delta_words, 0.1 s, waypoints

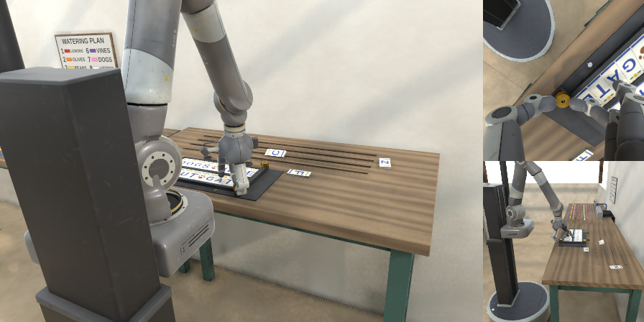R -43 491 991, -3 99 12, -24 -12 96, 20, tips 0 -24 158, 30 97 175, 0 20 159, -30 103 173. Base. Camera 1382, -2 38 92, 100 6 0

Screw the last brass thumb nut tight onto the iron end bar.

R right 1 down 2 away 1 cw 43 close 14t500519489i500497501m500473484r500495502 B500500501
